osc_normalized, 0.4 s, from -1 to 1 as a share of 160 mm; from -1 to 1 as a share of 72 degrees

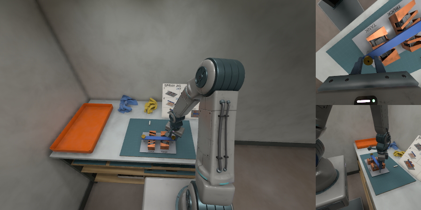R 430 60 893, 0 0 -100, 50 86 0, 34. Base. Camera 6 153 1594, 73 2 -69, 3 -100 0

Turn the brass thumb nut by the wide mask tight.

[0.001, 0.002, 0.001, -0.001, 0.000, 0.113, 0.72, 0.000, 0.000, 0.000]
